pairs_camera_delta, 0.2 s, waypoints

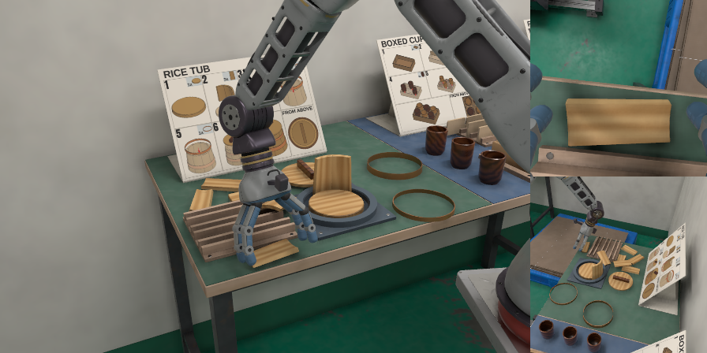R 23 129 924, 23 97 9, -87 25 -43, 114, tips 18 -65 147, 18 65 146, -18 65 146, -18 -65 146. Camera 562, -5 -90 -44

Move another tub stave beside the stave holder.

position x=+1 y=+17 z=+10 rotation rx=+0.1 ry=-0.1 rz=+0.3 grip=-1 thumb thumb_x=+0 thumb_y=+0 thumb_z=-1 index index_x=+0 index_y=+0 index_z=+0 middle middle_x=+0 middle_y=+0 middle_z=+0 ring ring_x=+0 ring_y=+0 ring_z=+0
